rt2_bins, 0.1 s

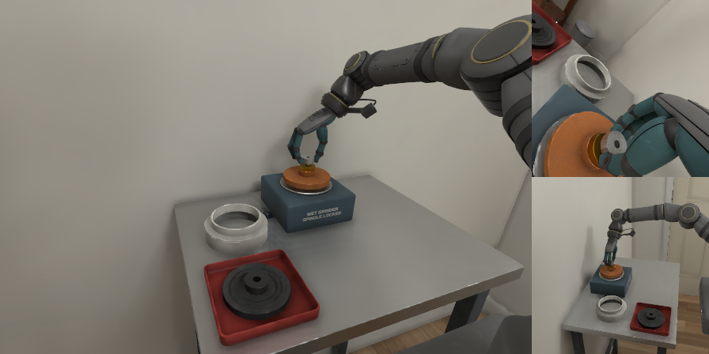R 591 -48 136, 3 -1 -100, 22 97 0, 23, tips 12 21 104, 18 56 105, 4 57 104. Base. Camera 25 270 374, 85 -33 -41, -35 -94 2

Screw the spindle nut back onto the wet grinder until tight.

0 128 128 128 129 128 83 229 128 128 128 128 128 128 128 128 128 128 128 128
